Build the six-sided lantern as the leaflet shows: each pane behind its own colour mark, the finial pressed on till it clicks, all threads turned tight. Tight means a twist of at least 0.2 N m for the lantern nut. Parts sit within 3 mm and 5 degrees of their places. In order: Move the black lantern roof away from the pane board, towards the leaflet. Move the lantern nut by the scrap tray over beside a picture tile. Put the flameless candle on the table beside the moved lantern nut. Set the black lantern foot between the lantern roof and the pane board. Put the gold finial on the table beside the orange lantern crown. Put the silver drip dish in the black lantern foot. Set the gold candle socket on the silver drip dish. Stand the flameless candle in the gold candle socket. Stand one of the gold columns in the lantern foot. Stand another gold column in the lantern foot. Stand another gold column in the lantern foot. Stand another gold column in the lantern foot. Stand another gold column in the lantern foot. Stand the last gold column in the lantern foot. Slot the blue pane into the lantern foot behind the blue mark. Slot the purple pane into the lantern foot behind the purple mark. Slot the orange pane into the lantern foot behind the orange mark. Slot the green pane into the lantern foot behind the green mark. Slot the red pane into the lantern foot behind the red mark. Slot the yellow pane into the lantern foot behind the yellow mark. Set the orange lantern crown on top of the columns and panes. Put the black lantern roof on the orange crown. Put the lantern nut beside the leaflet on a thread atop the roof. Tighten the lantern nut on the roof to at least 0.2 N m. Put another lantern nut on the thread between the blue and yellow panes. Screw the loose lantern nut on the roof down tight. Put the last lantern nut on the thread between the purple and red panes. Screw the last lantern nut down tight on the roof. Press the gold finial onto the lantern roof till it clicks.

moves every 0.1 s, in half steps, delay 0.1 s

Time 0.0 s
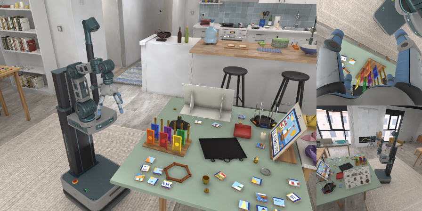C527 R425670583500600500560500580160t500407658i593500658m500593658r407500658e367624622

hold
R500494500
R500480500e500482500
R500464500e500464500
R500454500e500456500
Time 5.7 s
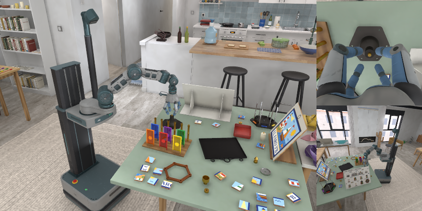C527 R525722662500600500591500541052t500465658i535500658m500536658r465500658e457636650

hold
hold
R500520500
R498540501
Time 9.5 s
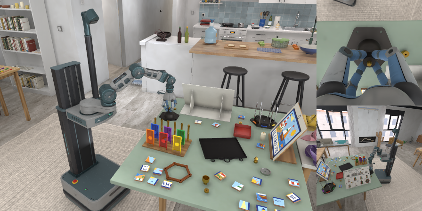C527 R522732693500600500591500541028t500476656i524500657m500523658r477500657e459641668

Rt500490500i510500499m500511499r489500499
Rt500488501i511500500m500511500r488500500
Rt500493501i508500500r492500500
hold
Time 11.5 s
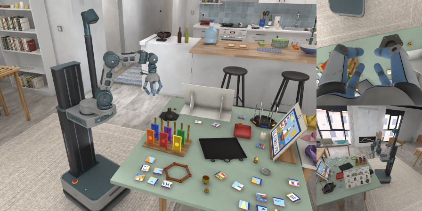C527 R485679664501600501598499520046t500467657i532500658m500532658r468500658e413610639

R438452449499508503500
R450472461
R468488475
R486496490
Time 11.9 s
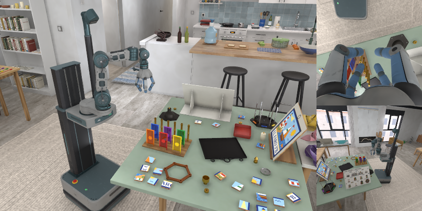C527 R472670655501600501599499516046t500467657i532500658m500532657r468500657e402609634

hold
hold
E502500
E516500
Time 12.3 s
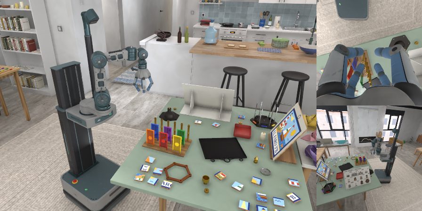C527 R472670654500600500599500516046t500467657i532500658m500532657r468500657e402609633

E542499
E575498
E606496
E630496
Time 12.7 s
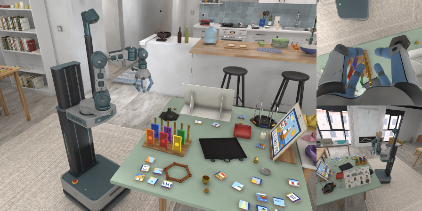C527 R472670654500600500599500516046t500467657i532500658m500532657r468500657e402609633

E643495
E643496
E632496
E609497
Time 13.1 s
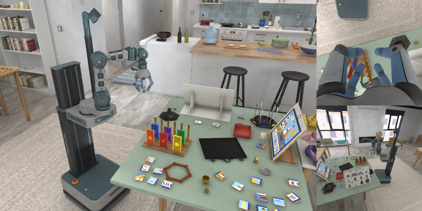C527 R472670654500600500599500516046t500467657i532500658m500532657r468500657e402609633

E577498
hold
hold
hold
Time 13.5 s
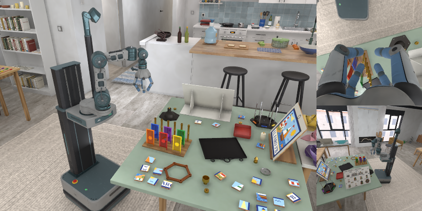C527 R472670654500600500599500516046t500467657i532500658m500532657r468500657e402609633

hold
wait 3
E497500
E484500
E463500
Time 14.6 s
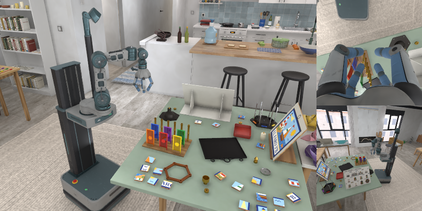C527 R472670654500600500599500516046t500467657i532500658m500532657r468500657e402609633

E349500
E336500
E329500
E326500
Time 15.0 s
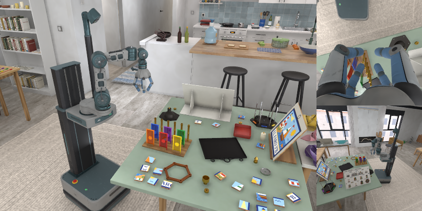C527 R472670654500600500599500516046t500467657i532500658m500532657r468500657e402609633

E328500
E335500
E347500
E364500
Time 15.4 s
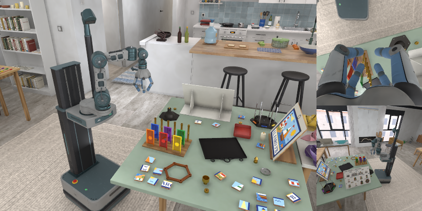C527 R472670654500600500599500516046t500467657i532500658m500532657r468500657e402609634

E385500
E409500
E435500
E462500
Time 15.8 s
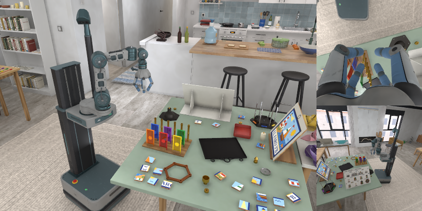C527 R472670654500600500599500516046t500467657i532500658m500532657r468500657e402609633

hold
hold
hold
hold
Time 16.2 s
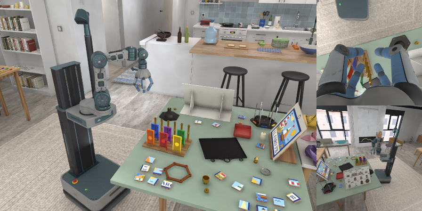C527 R472670654500600500599500516046t500467657i532500658m500532657r468500657e402609633

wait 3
B500500503
B500500510
B500500518
B500500524
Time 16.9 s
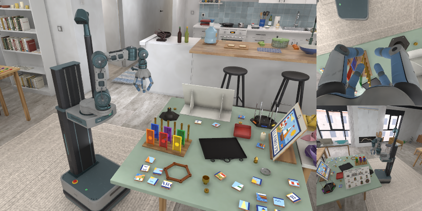C527 R472670657500600500598500518046t500467657i532500658m500532657r468500657e403609635

R500500502 B500500530
B500500537
B500500543
B500500548
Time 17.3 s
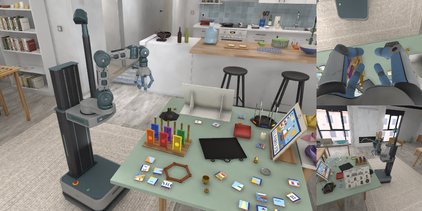C527 R472670670500600500596500529046t500467657i532500658m500532657r468500657e407609640

B500500554
B500500559
R500500502 B500500564
B500500567
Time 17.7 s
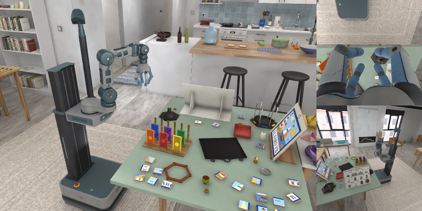C527 R470670691500600500589500546046t500467657i532500658m500532657r468500657e411609650

B500500571
B500500575
B500500578
B500500580
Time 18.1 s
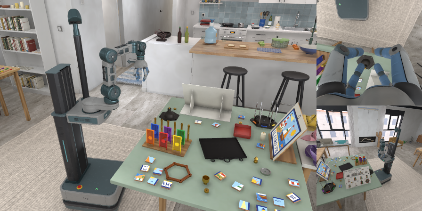C527 R462670717500600500576500565046t500467657i532500658m500532657r468500657e413609663

B500500582
B500500583
B500500584
B500500584
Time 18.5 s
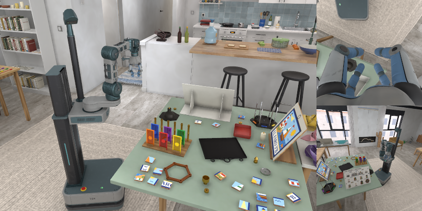C527 R446670742500600500558500582046t500467657i532500658m500532657r468500657e412609678

B500500583
B500500582
B500500580
B500500578
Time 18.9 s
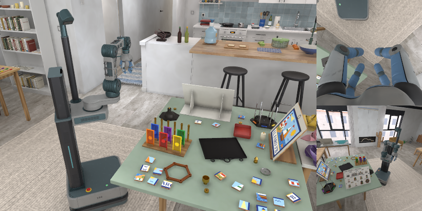C527 R424670762500600500535500593046t500467657i532500658m500532657r468500657e408609692

B500500575
B500500572
B500500568
B500500563
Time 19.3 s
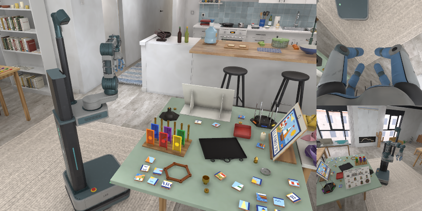C527 R402670775500600500514500599046t500467657i532500658m500532657r468500657e401609703

B500500558
B500500553
B500500548
B500500542
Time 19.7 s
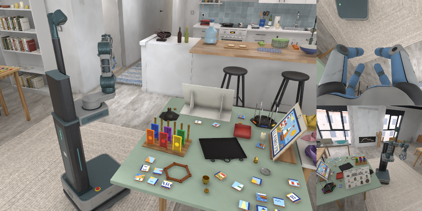C527 R383670781500600500497500600046t500467657i532500658m500532657r468500657e395609710

B500500536
R502498500 B500500529
B500500523
R502500500 B500500516
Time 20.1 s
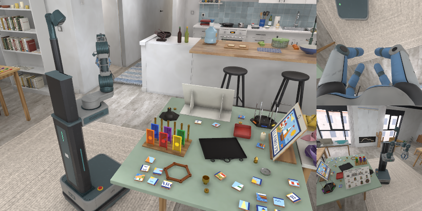C527 R372670783500600500488500599046t500467657i532500658m500532657r468500657e391609713

R502500500 B500500510
R502500500
B504500500
B511500499
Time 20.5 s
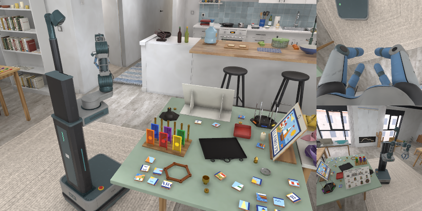C527 R371670784500600500486500599046t500467657i532500658m500532657r468500657e390609715

B518500500
B524500500
B529500501
B535500501
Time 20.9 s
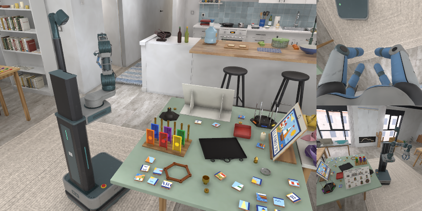C527 R377670792500600500486500599046t500467657i532500658m500532657r468500657e396609722

B541500501
B547500501
B552500502
B556500502
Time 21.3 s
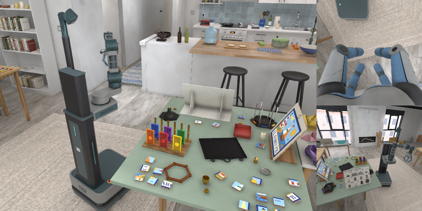C527 R389670808500600500486500599046t500467657i532500658m500532657r468500657e409609739

B560500502
B563500502
B566500502
B568500502
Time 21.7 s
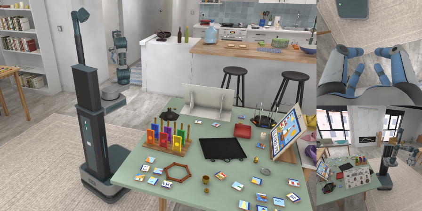C527 R405670830500600500485500599046t500467657i532500658m500532657r468500657e425609761

B570500503
B571500503
B572500502
B571500502
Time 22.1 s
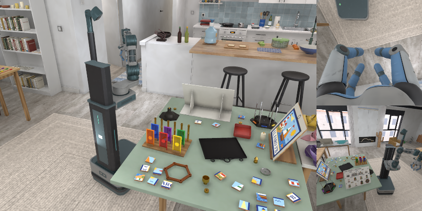C527 R424670856500600500484500599046t500467657i532500658m500532657r468500657e444609786

B570500502
B569500503
B568500502
B565500502
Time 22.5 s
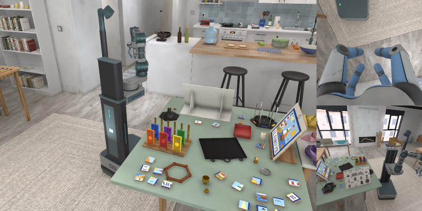C527 R441670880500600500484500599046t500467657i532500658m500532657r468500657e462609811

B562500502
B558500502
B554500502
B549500502
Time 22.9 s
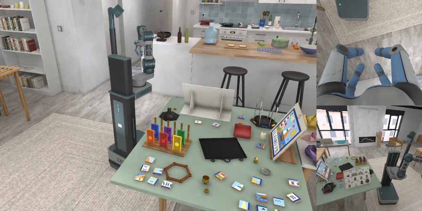C527 R456670901500600500483500599046t500467657i532500658m500532657r468500657e477609832

B544500502
B539500501
B533500501
B527500501
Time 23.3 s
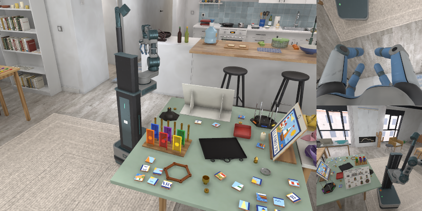C527 R466670916500600500483500599046t500467657i532500658m500532657r468500657e488609847

B521500500
B515500500
B508500500
B503500498
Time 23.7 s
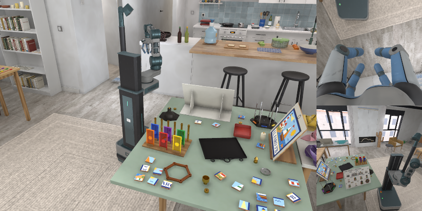C527 R470670922500600500483500598046t500467657i532500658m500532657r468500657e492609852

B505500493
B511500485
B518500477
B524500470
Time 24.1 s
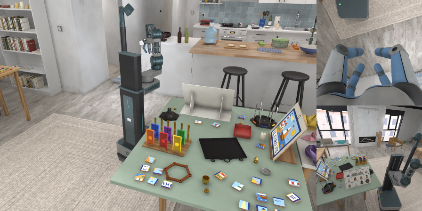C527 R477670924500600500486500599046t500467657i533500658m500532657r468500657e496609855

R502500500 B530499463
B536499455
B542498450
B547498445
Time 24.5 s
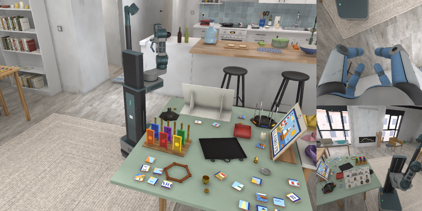C527 R503670933500600500500500600046t500467657i533500658m500532657r468500657e513609861

R504500499 B551497439
B555497434
B559496430
B562496427
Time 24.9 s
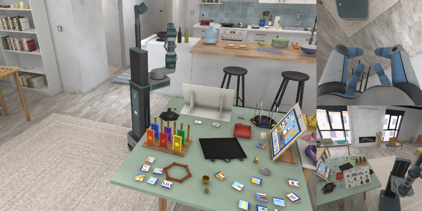C527 R538670939500600500517500599046t500467657i533500658m500532657r468500657e532609866

B565496424
R502500499 B567495422
B568495419
R502500499500502500500 B568495419
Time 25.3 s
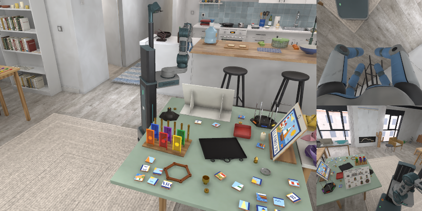C527 R595670936500600500543500590046t500467657i533500658m500532657r468500657e572609867

B568495420
B568495420
B567495421
B565495423
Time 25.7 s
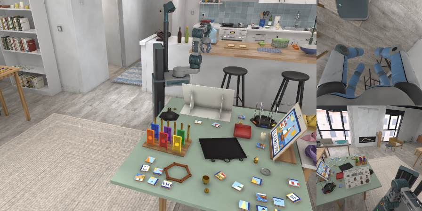C527 R644670920500600500565500576046t500467657i533500658m500532657r468500657e605609860

B563495426
B560496431
B556496435
B552496439
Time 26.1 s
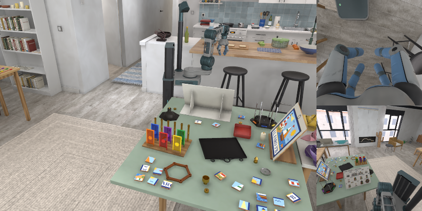C527 R683670897500600500580500560046t500467657i533500658m500532657r468500657e631609846

B548497444
B543497451
B538498457
B532498464
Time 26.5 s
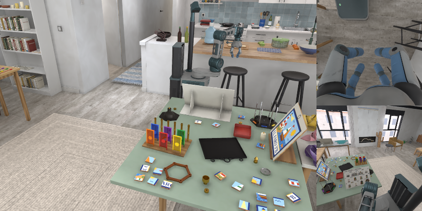C527 R707670874500600500589500546046t500467657i533500658m500532657r468500657e648609832

R498500502 B526498471
R497498504500498500500 B520499477
B513499486
B506499492
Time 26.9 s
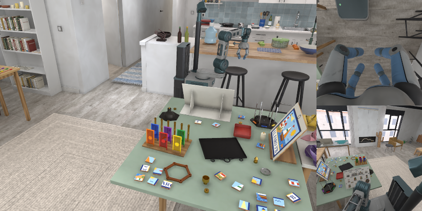C527 R718670862500600500591500541046t500467657i533500658m500532657r468500657e656609825

R498500502
hold
hold
hold
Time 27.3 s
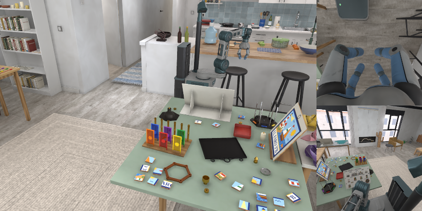C527 R718670862500600500591500540046t500467657i533500658m500532657r468500657e656609825

B502500498
B509500493
B518500485
B527500478
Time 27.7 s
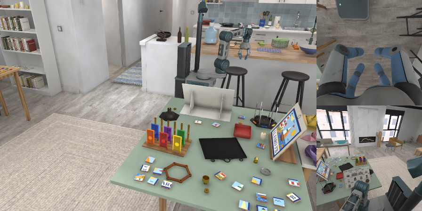C527 R722670857500600500593500537046t500467657i533500658m500532657r468500657e659609821

B535499473
R502500498 B543499466
B550499460
B556498454
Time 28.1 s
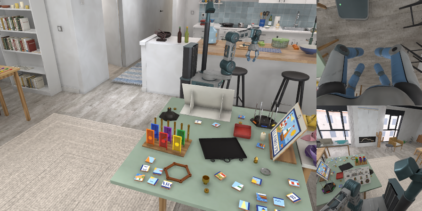C527 R739670836500600500596500527046t500467657i533500658m500532657r468500657e673609807

R500500498 B561498446
R500500496 B564497443
B567497440
B568497440
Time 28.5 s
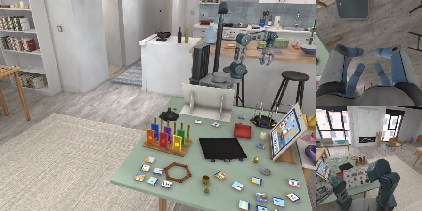C527 R761670799500600500599500510046t500467657i533500658m500532657r468500657e690609783

B567497441
B565496441
B562497444
B558497450
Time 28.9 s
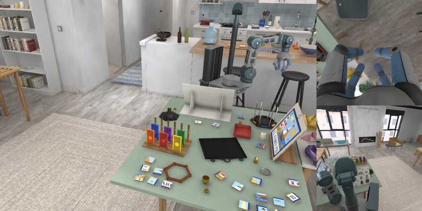C527 R776670757500600500600500492046t500467657i533500658m500532657r468500657e704609754

B552498454
B546498459
B539498466
R499500503 B530499473
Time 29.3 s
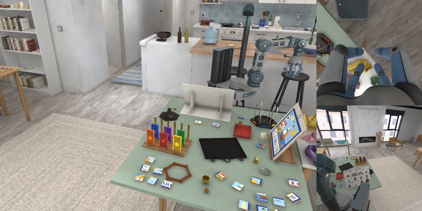C527 R782670726500600500598500479046t500467657i533500658m500532657r468500657e710609733

B521499483
R498498505 B512499490
hold
hold
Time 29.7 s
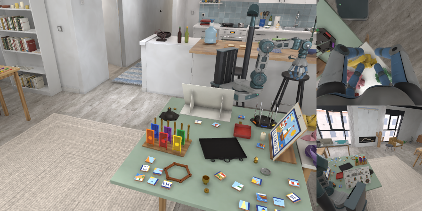C527 R783670718500600500597500476046t500467657i533500658m500532657r468500657e711609727

hold
hold
R477500488 B500500500
R452500477500502500500t500501500i499500500
